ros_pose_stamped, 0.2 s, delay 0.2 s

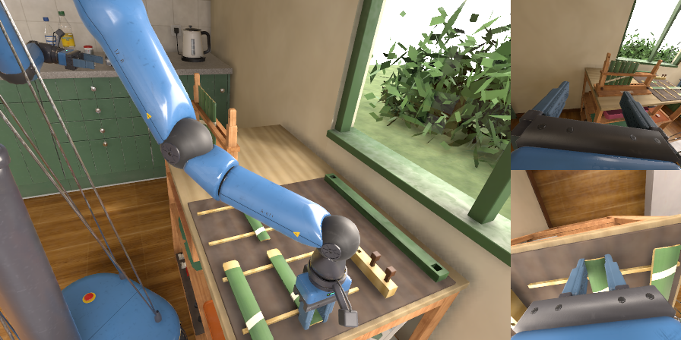R 78 -716 23, 0 0 -100, -77 64 0, 34. L 527 418 294, 54 -83 -14, -84 -55 0, 94. Base. Camera -319 -737 589, 78 35 -52, 45 -89 7
right_pose: {position: {x: 0.0783, y: -0.7157, z: 0.0235}, orientation: {x: 0.423, y: -0.906, z: 0.000, w: 0.001}}
right_gripper: {position: 0.0337}
left_pose: {position: {x: 0.5272, y: 0.4182, z: 0.2939}, orientation: {x: 0.665, y: -0.360, z: 0.575, w: 0.313}}
left_gripper: {position: 0.0940}
base: {forward: 0.0000, left: 0.0000, turn_left: 0.000}

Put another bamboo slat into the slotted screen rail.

right_pose: {position: {x: 0.0904, y: -0.7099, z: 0.0561}, orientation: {x: 0.434, y: -0.901, z: 0.017, w: 0.015}}
right_gripper: {position: 0.0237}
left_pose: {position: {x: 0.5274, y: 0.4183, z: 0.2938}, orientation: {x: 0.665, y: -0.360, z: 0.575, w: 0.313}}
base: {forward: 0.0000, left: 0.0001, turn_left: 0.000}
